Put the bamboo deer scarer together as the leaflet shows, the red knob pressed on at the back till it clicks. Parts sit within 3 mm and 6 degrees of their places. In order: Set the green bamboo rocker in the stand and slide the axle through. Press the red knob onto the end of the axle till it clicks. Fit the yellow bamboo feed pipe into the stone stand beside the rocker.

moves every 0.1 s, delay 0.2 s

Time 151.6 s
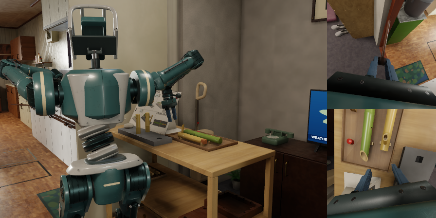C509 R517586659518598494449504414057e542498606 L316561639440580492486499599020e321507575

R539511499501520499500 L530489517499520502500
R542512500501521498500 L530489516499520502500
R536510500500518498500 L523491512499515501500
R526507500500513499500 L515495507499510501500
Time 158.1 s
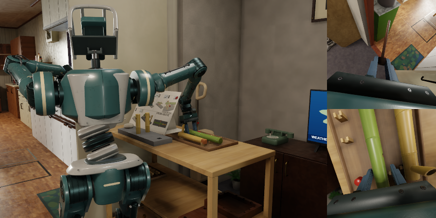C509 R546609654519597482419505441058e546508608 L333555648438578513522502598020e326503578

hold
R501500500
R502500499499500501500
R503500498498501501500
R503500498
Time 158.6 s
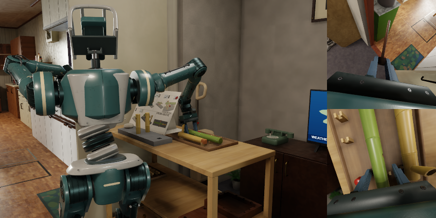C509 R546609654519596482419505441059e546508608 L333555648438578513522502598020e326503578

R503500498498501500500
hold
R501500500
hold
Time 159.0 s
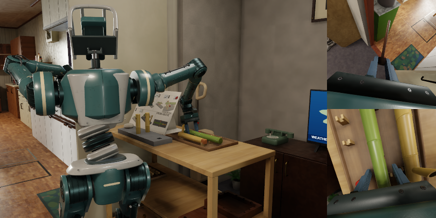C509 R547609653518596479418503442059e546509608 L333555648438578513522502598020e326503578

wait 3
R500500500500500500460
R500500500500500500460
R500500500500500500460
R500500500500500500460
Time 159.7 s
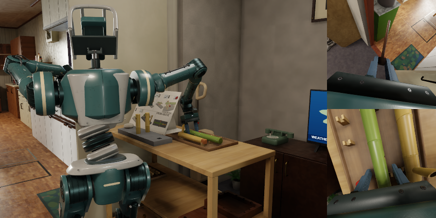C509 R547609653518596479418503442049e546509608 L333555648438578512522502598020e326503578

R500500500500500500465
hold
hold
hold
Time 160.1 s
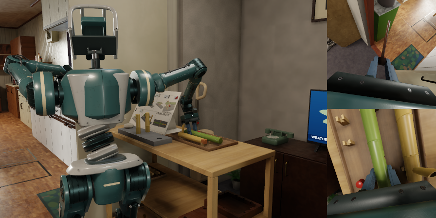C509 R547609653518596479418503442032e546509608 L333555648438578513522502598020e326503578

R500496500
R500489500 L500500501500501500500
R498476500500499500500 L503500501500502500500
R495464499499496501500 L507500502500504500500
R487454498499490501500 L520499506499511499500
R478450497500485502500 L533497510498519498500
